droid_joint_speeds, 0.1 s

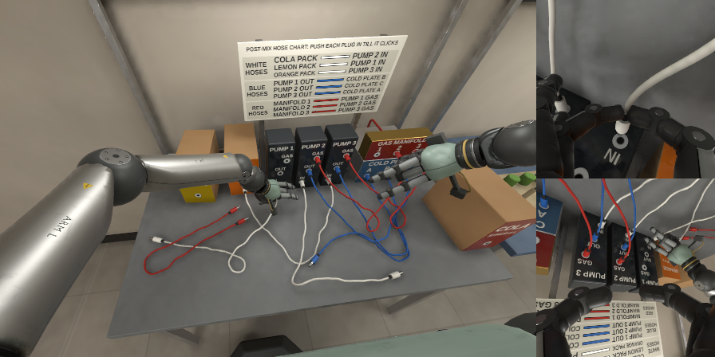R joints 121 100 -110 123 -61 8 -7, 490 -391 328, 54 38 -75, -58 82 0, 26, tips 0 -22 129, 23 102 129, 0 21 131, -23 102 129. L joints 81 2 -119 65 -32 -2 72, 632 -111 49, 27 -40 -88, -3 91 -42, 2, tips 0 11 130, 23 -74 147, 0 -9 133, -23 -73 147. Torso joints 813. Base. Camera 133 -13 738, 66 -8 -75, -13 -99 0

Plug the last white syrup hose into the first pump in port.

[0.00, 0.00, 0.00, 0.00, 0.00, 0.00, 0.00, 0.79, 0.000, 0.000, 0.000, 0.000, 0.000, 0.000, 0.000, 0.000, 0.000, 0.000, 0.000, 0.000, -0.04, -0.01, 0.00, -0.02, 0.05, -0.13, 0.03, 1.00, 0.000, 0.000, 0.000, 0.000, -0.014, -0.006, 0.000, 0.000, 0.000, 0.000, -0.013, -0.005, 0.000, 0.000, 0.000, 0.00]
